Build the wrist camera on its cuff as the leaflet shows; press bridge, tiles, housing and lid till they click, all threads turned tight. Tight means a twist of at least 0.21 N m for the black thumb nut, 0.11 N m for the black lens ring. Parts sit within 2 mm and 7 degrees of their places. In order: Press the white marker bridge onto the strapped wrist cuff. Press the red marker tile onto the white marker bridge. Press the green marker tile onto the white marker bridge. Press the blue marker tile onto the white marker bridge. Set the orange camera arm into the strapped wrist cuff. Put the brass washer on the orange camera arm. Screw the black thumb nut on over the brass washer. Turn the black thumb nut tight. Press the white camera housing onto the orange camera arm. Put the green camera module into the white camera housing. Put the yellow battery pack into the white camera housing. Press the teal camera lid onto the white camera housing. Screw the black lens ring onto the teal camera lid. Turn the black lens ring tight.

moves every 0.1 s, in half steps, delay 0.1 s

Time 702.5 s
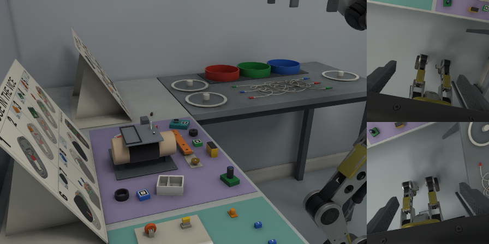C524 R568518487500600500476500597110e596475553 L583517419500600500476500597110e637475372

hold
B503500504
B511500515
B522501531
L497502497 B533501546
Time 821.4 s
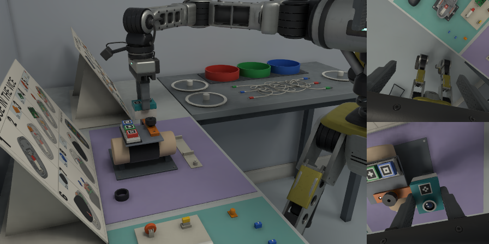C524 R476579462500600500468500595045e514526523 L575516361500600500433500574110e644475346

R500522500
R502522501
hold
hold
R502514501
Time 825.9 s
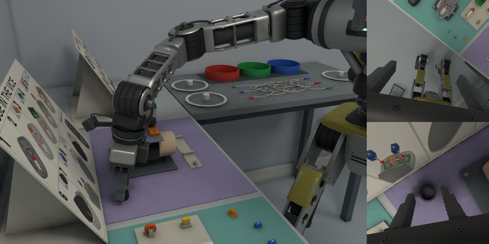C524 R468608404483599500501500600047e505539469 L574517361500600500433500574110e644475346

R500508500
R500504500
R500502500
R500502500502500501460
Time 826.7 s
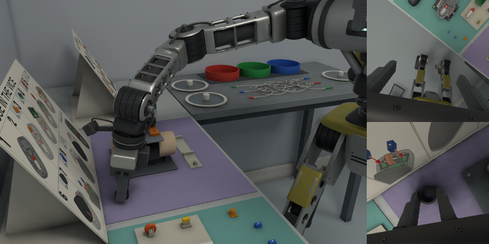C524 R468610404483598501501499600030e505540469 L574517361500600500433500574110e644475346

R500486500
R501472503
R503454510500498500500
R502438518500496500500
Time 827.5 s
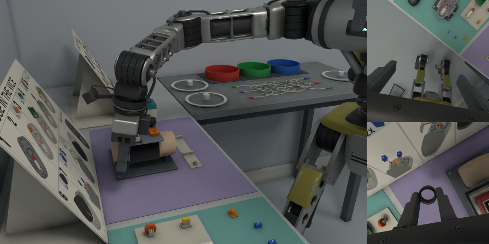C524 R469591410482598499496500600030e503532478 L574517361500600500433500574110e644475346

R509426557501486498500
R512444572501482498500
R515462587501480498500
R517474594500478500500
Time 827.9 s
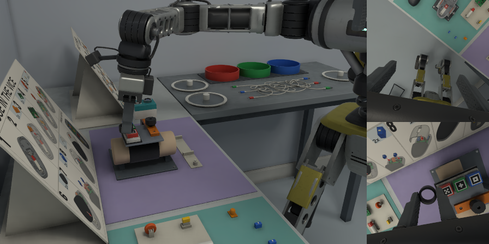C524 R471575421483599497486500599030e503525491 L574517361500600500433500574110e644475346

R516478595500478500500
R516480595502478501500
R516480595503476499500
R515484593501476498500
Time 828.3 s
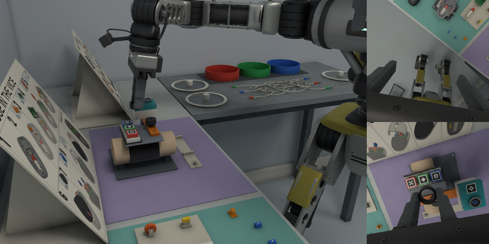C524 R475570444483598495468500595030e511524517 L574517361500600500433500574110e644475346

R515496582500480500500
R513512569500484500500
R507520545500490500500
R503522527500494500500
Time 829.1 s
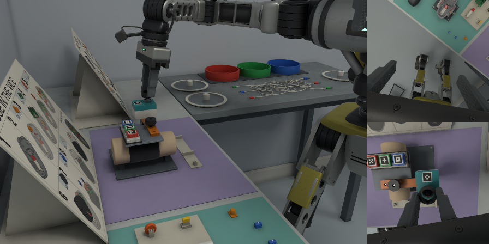C524 R479572463484598492453500588030e521525531 L574517361500600500433500574110e644475346

R498510499500504500500
R500512500500520500500
R500510500500536500500
R500508500500544500500
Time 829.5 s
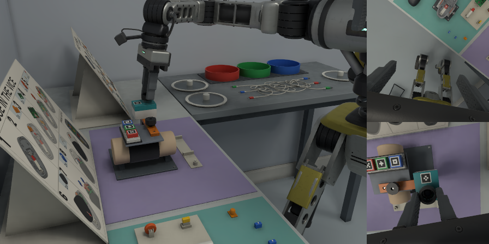C524 R478574463483598494466500594030e520526530 L574517361500600500433500574110e644475346

R500506500500544500500
R500504500500528500500
R500504500
hold
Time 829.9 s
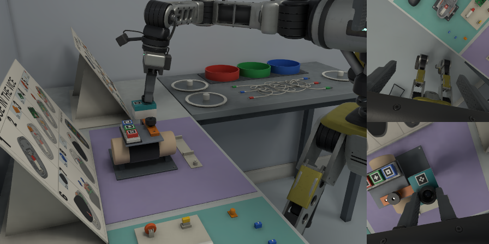C524 R479575463483598498486500599030e519526529 L574517361500600500433500574110e644475346

hold
R498504499500550500506
R500504500500600500500
R500504500500620500500e478494468 Le500500500
R500504500500620500500
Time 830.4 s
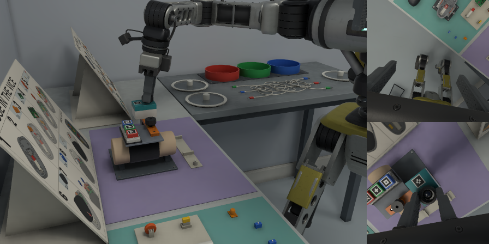C524 R479575463483598506532500595030e516526525 L574517361500600500433500574110e644475346

R500504500500622500500
R500504500500622500500
R500504500500622500500
R500504500500622500500
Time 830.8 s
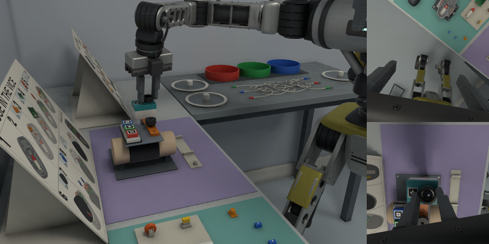C524 R479575463492598516590500544030e512525520 L574517361500600500433500574110e644475346

R500504500499622502500
R500504500499622502500e496498494
R500504500500622500500
R500504500500622500500
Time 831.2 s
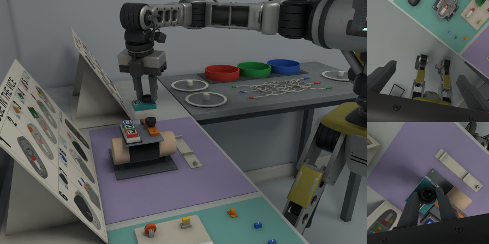C524 R478575463507598516590500457030e511526516 L574516361500600500433500574110e644475346

R500504500500620500500
R500504500500620500500
R500504500500622500500
R500504500500622500500
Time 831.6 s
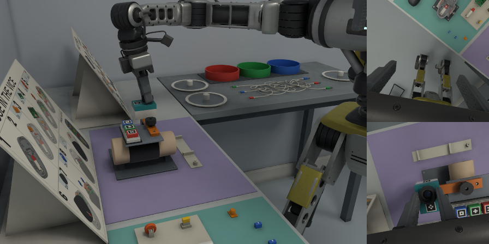C524 R478575463517598502513500401030e513526520 L574517361500600500433500574110e644475346

R500504500500622500500
R500504500500622500500
R500504500500622500500
R500504500500618500500
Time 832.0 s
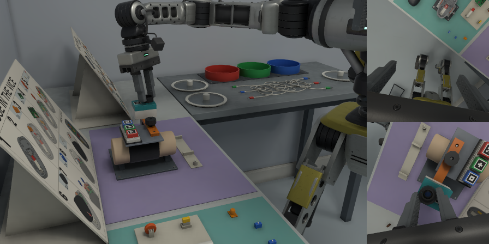C524 R478575463512598488430500429030e517526527 L574517361500600500433500574110e644475346

R500504500500602500500
R500504500500578500500
R500504500500544500500
R500504500500516500500
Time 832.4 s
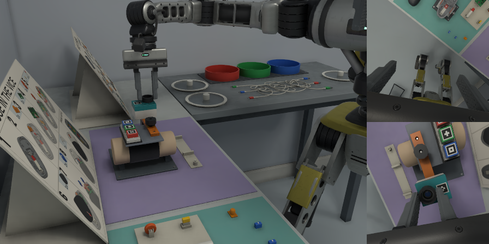C524 R478575463503598483401500484030e520526530 L574517361500600500433500574110e644475346

hold
hold
R500504500500500500510
R500504500500500500509
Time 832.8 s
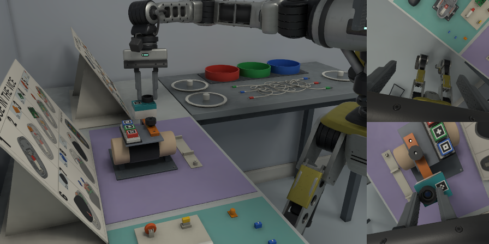C524 R478575463501598483400500491030e520526531 L574517361500600500433500574110e644475346

R500502500500490500500
R500500500504450501500
R500498500508408503500
R501500498508388503500
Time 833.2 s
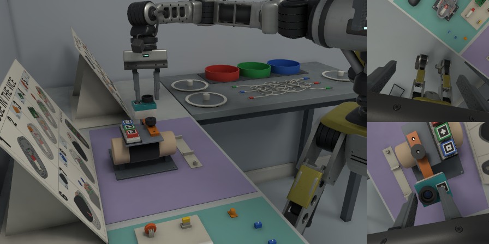C524 R478576463504599484403500476039e519526530 L574516361500600500433500574110e644475346

R501500498507382505500
R500498500504382506500
R500498500504382508500
R500500500502382507500
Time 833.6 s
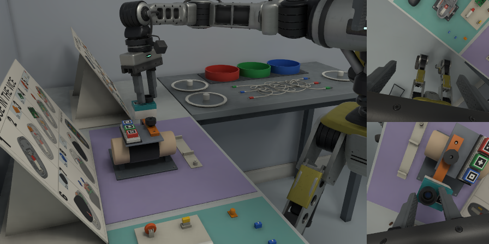C524 R478575463510599496463500407039e515527523 L574517361500600500433500574110e644475346

R500500500499382508500
R499500502497384508500
R500500500497384508500e502494507
R500500500495382507500
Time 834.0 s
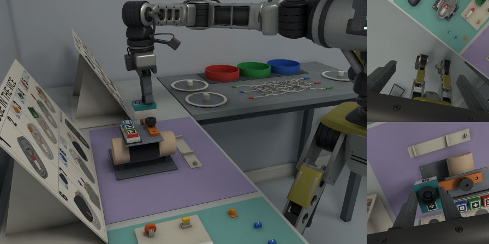C524 R479575463504600502547500412039e514527523 L574517361500600500433500574110e644475346

R500498500494382504500
R500500500497382503500
R500500500497382501500
R500500500500382500500
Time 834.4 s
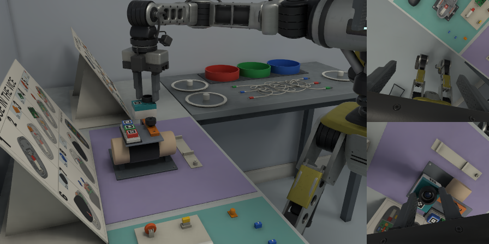C524 R478575463500600501595500469039e515527524 L574516361500600500433500574110e644475346

R500500500500384500500
R500500500500384500500
R500500500501390498500
R500500500501428498500
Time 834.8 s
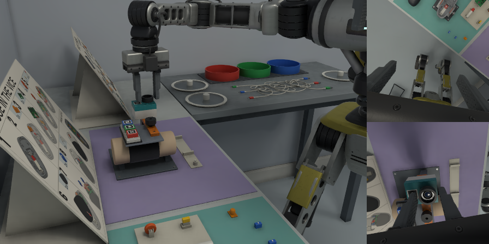C524 R479575463500600500580500561039e515527524 L574517361500600500433500574110e644475346

R500500500500470500488
hold
hold
R500500500
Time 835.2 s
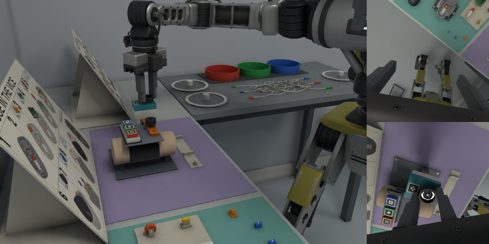C524 R479575463500600500564500577030e515527524 L574517361500600500433500574110e644475346

R500500500500508500496
R500500500500550500500e499494502
R500500500500596500500
R500500500500616500500
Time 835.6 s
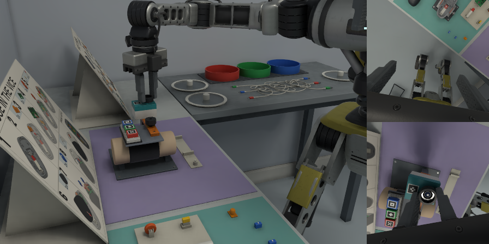C524 R478575463500600500581500559030e515527524 L574516361500600500433500574110e644474345

R500500500500620500500
R500502500500622500500
R500502500500622500500
R500502500500622500500
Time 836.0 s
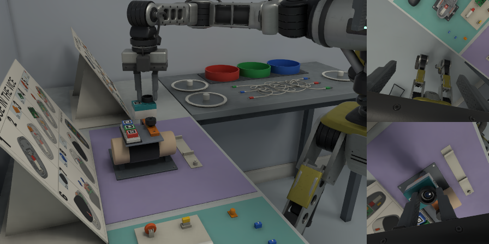C524 R478575463500600500597500474030e515527524 L574517361500600500433500574110e644474345

R500502500500622500500
R500502500502622501500
R500502500502622501500e500494500 Le499500502
R500502500500622500500
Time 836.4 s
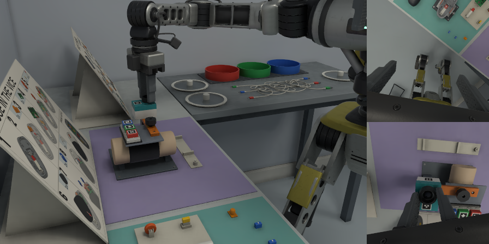C524 R478575463500600500550500414030e515527524 L574517361500600500433500574110e644474345

R500502500500620500500
R500504500500620500500
R500504500500622500500
R500502500500622500500
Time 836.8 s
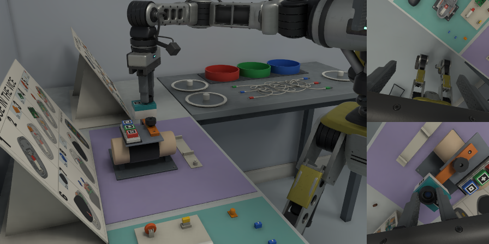C524 R478575463500600500454500411030e516527524 L574516361500600500433500574110e644474346

R500502500500622500500
R500502500500622500500
R500502500500614500500
R500502500500580500500
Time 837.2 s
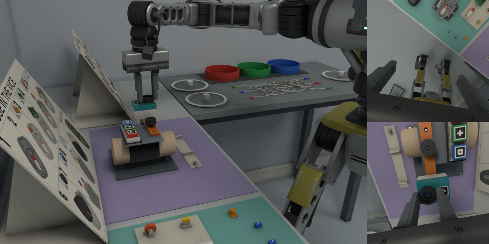C524 R478575463500600500402500480030e516527525 L574517361500600500433500574110e644475346

R500502500500542500500
R500502500500516500500
hold
hold
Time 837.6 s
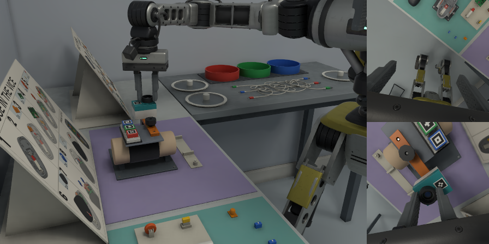C524 R478575463500600500400500509030e516527525 L574517361500600500433500574110e644475346

R500502500500498500510
R500502500500498500509
hold
hold
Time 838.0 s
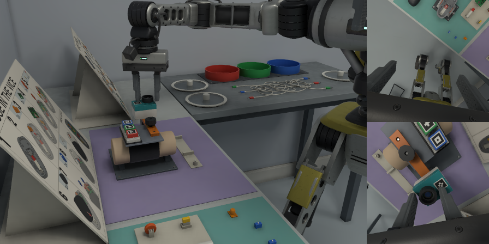C524 R478576463500600500400500509039e516527525 L574517361500600500433500574110e644475346

R500500500500492500500
R500500500500450500500
R500500500500406500500e498494499
R500500500500384500500
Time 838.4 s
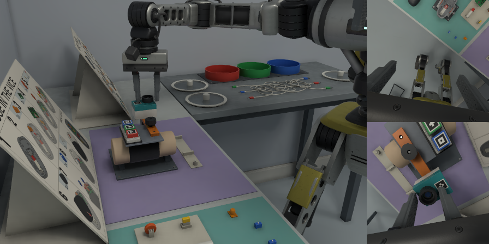C524 R479576463500600500401500484039e516527525 L574517361500600500433500574110e644474346

R500498500500380500500
R500500500500378500500
R500500500500378500500
R500500500500378500500
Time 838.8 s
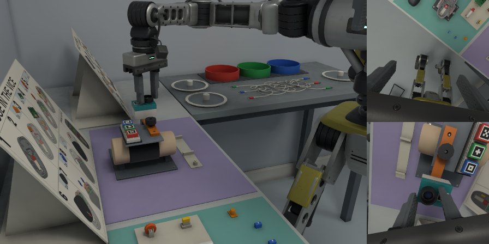C524 R479576463500600500450500413039e516527525 L574517361500600500433500574110e644474346

R500500500500378500500
R500500500500378500500
R500500500500378500500
R500498500500378500500
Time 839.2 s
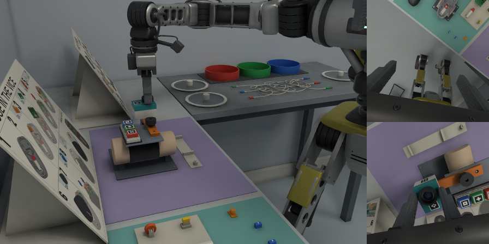C524 R479576463500600500526500403039e516527524 L574517361500600500433500574110e644474346

R500498500500378500500e500494500 Le499500502
R500500500500378500500
R498500499500380500500
R500500500500380500500
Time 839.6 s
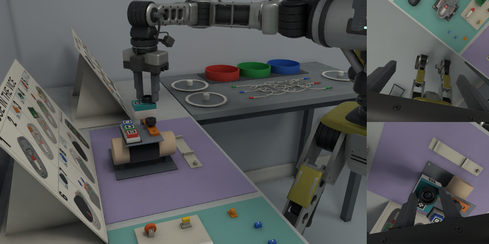C524 R478575463500600500592500460039e515527524 L574517361500600500433500574110e644474346

R500500500500378500500
R500500500500378500500
R500500500500378500500
R500500500500378500500
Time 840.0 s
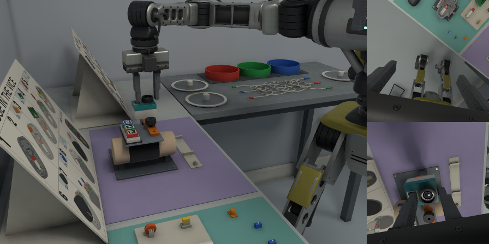C524 R478575463500600500583500556039e516527524 L574517361500600500433500574110e644474346

R500500500501378498500
R500500500501380498500
R500500500500380500500e499494502
R500500500500378500500
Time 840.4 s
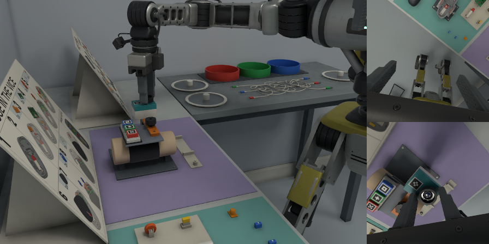C524 R478575463500600500508500600039e516527524 L574517361500600500433500574110e644474346

R500500500500384500500
R500500500500416500500
R500500500500452500500
R500500500500478500500
